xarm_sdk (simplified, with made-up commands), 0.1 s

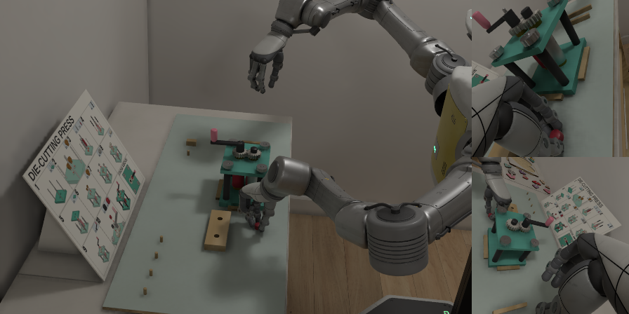R 594 -205 232, 0 1 -100, 65 76 0, 29, tips 15 28 134, 26 74 135, 7 74 135, -11 44 71. L 578 167 27, 0 0 -100, -64 76 0, 11, tips 16 -35 136, 26 -63 137, 7 -62 137, -11 -44 71. Base. Camera 562 1414 958, 6 -86 -51, -99 -10 5
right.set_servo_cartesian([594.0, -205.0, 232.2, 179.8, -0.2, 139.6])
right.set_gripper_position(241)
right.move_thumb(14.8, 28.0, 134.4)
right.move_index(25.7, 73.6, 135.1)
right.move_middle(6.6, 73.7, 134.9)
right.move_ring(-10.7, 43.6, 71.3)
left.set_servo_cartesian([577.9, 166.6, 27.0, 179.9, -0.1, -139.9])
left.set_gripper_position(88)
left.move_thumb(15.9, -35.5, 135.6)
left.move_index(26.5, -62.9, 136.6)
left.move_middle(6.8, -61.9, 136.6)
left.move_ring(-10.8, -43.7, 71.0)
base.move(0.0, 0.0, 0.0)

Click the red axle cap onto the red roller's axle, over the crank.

right.set_servo_cartesian([593.8, -205.0, 232.5, 179.7, -0.2, 139.6])
right.set_gripper_position(243)
right.move_thumb(14.6, 27.5, 134.6)
right.move_index(25.7, 73.5, 135.1)
right.move_middle(6.6, 72.9, 135.5)
right.move_ring(-10.7, 43.6, 71.4)
left.set_servo_cartesian([578.0, 166.5, 38.1, 180.1, -0.1, -139.8])
left.set_gripper_position(0)
left.move_thumb(16.9, -44.5, 132.6)
left.move_index(24.5, -58.9, 134.6)
left.move_middle(6.8, -57.9, 133.6)
left.move_ring(-10.8, -43.7, 70.0)
base.move(0.0, -0.1, 0.0)
